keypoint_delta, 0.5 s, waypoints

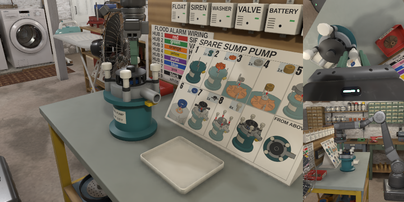R -54 183 740, 0 100 0, 3 0 100, 36. Base. Camera 396, 0 41 91, 100 1 0

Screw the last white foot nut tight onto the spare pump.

R499500500522501508482500493 B500500500
